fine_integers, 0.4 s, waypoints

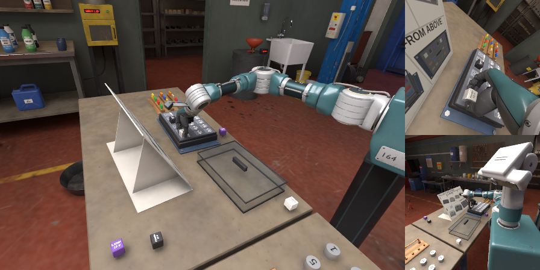R 352 -672 61, 2 -1 -100, -37 -93 0, 27, tips 13 23 124, 26 64 126, 6 66 124, -10 43 56, -22 41 51. Base. Camera 873 -65 545, -62 -58 -53, -71 71 5
35179,-67168,6146,30854,-5865,386,2719,1323,2285,12430,2554,6422,12569,645,6587,12448,-982,4290,5584,-2177,4136,5102,0,0,0

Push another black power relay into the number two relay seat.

35781,-65781,8784,30987,-5173,375,4680,1471,1535,12433,2458,7797,12570,642,7765,12548,-978,3952,6075,-2086,3934,5749,-4,-8,0
